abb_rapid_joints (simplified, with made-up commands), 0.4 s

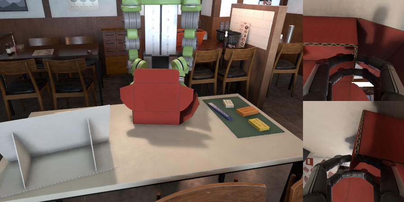R joints -14 -16 26 103 142 84 68, 558 -135 65, 71 -5 -71, -12 97 -19, 6, tips 19 -9 131, 18 13 130, -18 2 127, -18 -9 127. L joints -14 -17 51 77 143 98 73, 561 107 49, 50 0 -87, 1 100 0, 0, tips 18 8 130, 18 -6 130, -18 -6 129, -18 5 128. Torso joints 689. Base. Camera 1633 5 622, -90 -4 -44, -4 100 -1
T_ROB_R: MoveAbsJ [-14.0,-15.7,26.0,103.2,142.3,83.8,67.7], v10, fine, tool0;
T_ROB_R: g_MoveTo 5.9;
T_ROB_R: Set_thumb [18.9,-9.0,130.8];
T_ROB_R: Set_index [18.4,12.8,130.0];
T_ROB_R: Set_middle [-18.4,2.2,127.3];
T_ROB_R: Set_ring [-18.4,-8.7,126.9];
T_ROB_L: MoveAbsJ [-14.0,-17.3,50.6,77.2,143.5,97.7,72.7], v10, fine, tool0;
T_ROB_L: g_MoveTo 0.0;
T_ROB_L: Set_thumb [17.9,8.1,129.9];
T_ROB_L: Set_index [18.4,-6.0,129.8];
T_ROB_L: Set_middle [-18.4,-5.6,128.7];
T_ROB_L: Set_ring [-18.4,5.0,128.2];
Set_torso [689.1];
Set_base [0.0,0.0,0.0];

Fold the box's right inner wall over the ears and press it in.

T_ROB_R: MoveAbsJ [-12.5,-18.2,22.9,106.9,147.9,73.9,81.0], v40, fine, tool0;
T_ROB_R: g_MoveTo 0.0;
T_ROB_R: Set_thumb [18.9,-5.4,128.0];
T_ROB_R: Set_index [18.4,6.5,126.7];
T_ROB_R: Set_middle [-18.4,-4.0,125.2];
T_ROB_R: Set_ring [-18.4,-0.2,124.8];
T_ROB_L: MoveAbsJ [-14.0,-17.3,50.0,76.8,143.7,97.4,72.9], v20, fine, tool0;
T_ROB_L: Set_thumb [18.1,-0.9,123.9];
T_ROB_L: Set_index [18.4,8.0,121.5];
T_ROB_L: Set_middle [-18.4,7.1,121.6];
T_ROB_L: Set_ring [-18.4,-7.3,121.6];
Set_torso [687.7];
Set_base [-0.1,0.1,0.0];
